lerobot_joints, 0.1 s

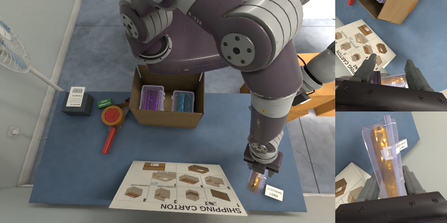R joints -33 35 50 66 -8 -1 83, 497 93 226, 40 26 -88, 57 68 47, 51. L joints 7 -6 48 121 67 32 -58, 310 110 343, 10 -48 -87, -17 85 -49, 65. Torso joints 914. Base. Camera 428 -214 825, -34 6 -94, 23 97 -2
{"right_j1.pos": -32.8, "right_j2.pos": 35.1, "right_j3.pos": 50.4, "right_j4.pos": 66.4, "right_j5.pos": -8.4, "right_j6.pos": -0.9, "right_j7.pos": 83.3, "right_grip.pos": 54, "left_j1.pos": 7.0, "left_j2.pos": -5.7, "left_j3.pos": 48.5, "left_j4.pos": 120.8, "left_j5.pos": 67.0, "left_j6.pos": 32.1, "left_j7.pos": -58.5, "left_grip.pos": 69, "t1.pos": 913.6, "forward.pos": 0.0, "left.pos": 0.0, "turn_left.pos": 0.0}

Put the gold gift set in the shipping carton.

{"right_j1.pos": -31.2, "right_j2.pos": 24.0, "right_j3.pos": 60.5, "right_j4.pos": 66.0, "right_j5.pos": 4.2, "right_j6.pos": -5.9, "right_j7.pos": 66.7, "right_grip.pos": 48, "left_j1.pos": 7.0, "left_j2.pos": -6.0, "left_j3.pos": 48.6, "left_j4.pos": 120.9, "left_j5.pos": 67.2, "left_j6.pos": 32.1, "left_j7.pos": -58.7, "left_grip.pos": 69, "t1.pos": 914.2, "forward.pos": 0.2, "left.pos": 0.1, "turn_left.pos": 0.0}
